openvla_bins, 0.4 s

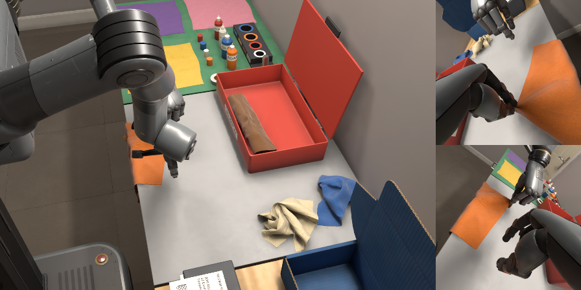R -110 52 1186, -2 69 72, -4 -72 69, 18, tips 17 23 123, 26 70 125, 6 44 75, -13 40 67. L -144 -63 1344, -1 70 72, -61 -57 55, 0, tips 13 -40 124, 24 -48 124, 6 -45 63, -14 -43 56. Base. Camera 971, 1 -69 -72

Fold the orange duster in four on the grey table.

98 126 157 125 153 154 49 128 128 128 128 128 128 128 128 128 128 128 128 128 128 128 128 128 128 0 128 128 128 128 128 128 128 128 128 128 128 128 128 128 128
